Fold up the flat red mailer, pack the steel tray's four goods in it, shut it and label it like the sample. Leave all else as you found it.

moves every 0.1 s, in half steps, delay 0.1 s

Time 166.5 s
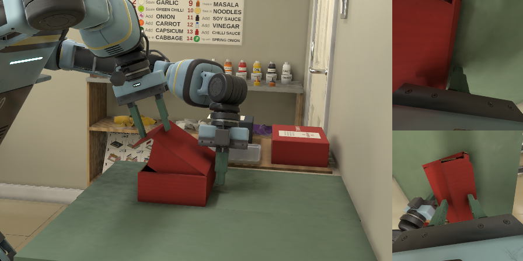C512 R481566550534594495407535513047e441495482 L518595548496597475599500485000e468539619

hold
hold
hold
hold
R510512499500498500500
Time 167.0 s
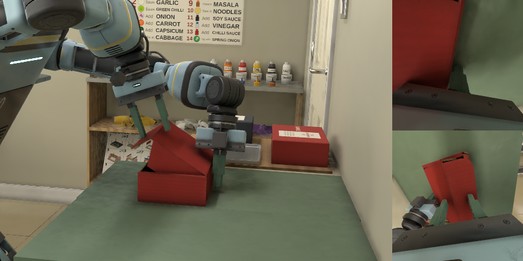C512 R481566550534594495407535513048e441495482 L517595549496597475599501485000e468539619

R520522498502496501500
R530524497
R532520496
R525522499499498498500e507508508
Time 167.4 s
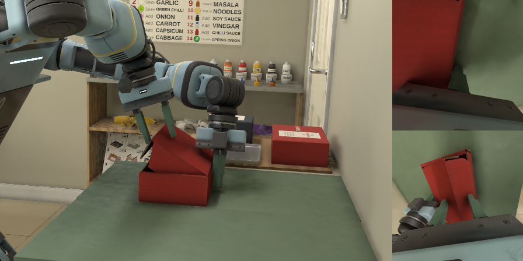C512 R485570550533594496406533512048e442498481 L517595549496597475599501485000e468539619

R513530500
R502536499
R496536499
R498522499
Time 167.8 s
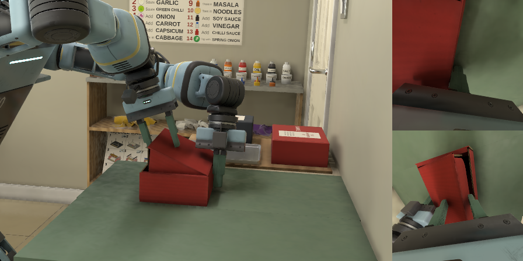C512 R486576550533594496406534511049e444500483 L518595549496597475599500485000e468539620

R500512500
hold
hold
R496506499500500500515
R487506500500500500529
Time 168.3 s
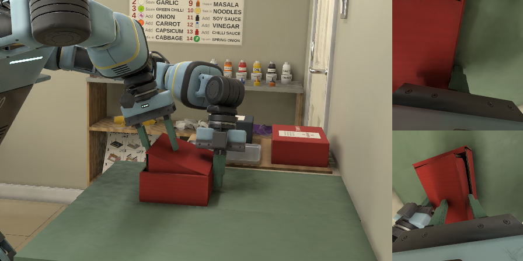C512 R486577550534594496407534511049e444501483 L518595549496597475599500485000e468539620

R482506501
R480506502500500500518
R482516503
R486528502
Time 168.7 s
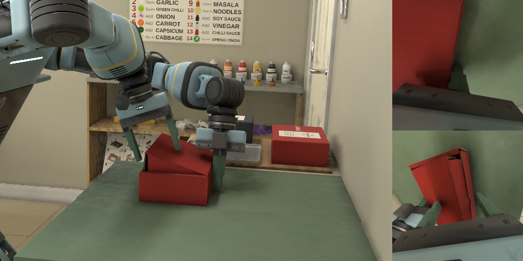C512 R483579550534594496407535511084e444502482 L517596549496597475599500485000e468539620

R488532502
R490532501501500502500e506512505
R494528502e505506509
R496524501e504508507
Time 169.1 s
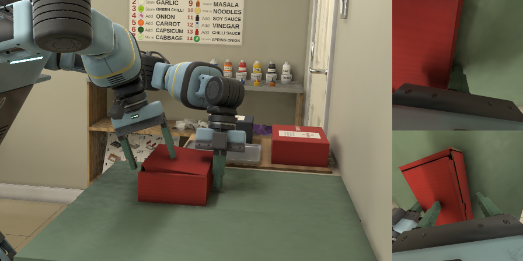C512 R480584550535594496407535511084e445504483 L518596549496597475599500485000e468539620

Re503508503
hold
R498508501
hold
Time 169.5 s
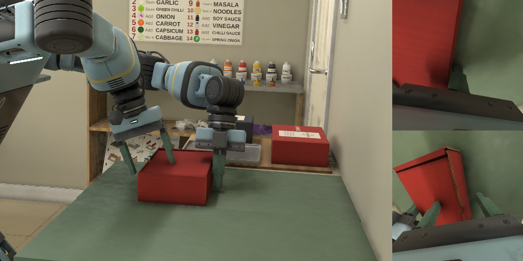C512 R480586550535593496407536511084e445505483 L518595549496597475599500485000e468539620

R498502501 L502496501500498500510
R498476501 L514470510499498498507
R502448499501504504496 L520440523499498496506
R510438497504524505500 L521418550498498492500e514458559
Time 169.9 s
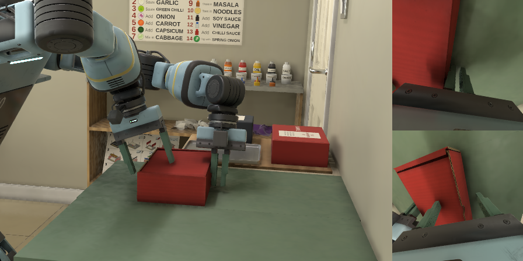C512 R480585550535594496407535511084e445504483 L519593550497597475599500486010e469538621

R519448494509544508488 L516412573499498490515e514450586
R527460494511558509500 L510420587500500487500
R531466491514568510491e502492514 L503432591502500485508
R531470491514572512500e502492514 L493450600505498482500
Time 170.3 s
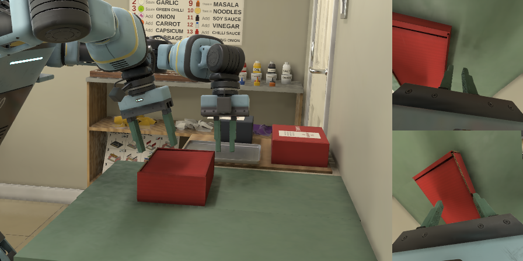C512 R483574549528596493412529538071e444500483 L522576563505596474599492487021e471529637

R531470493514572510491 L481466608506496477507
R532472495514572510500 L474478614507496475500
R532472495514572510491 L471482618509496474508
R532470495514572510500e505498517 L471482618509496474500
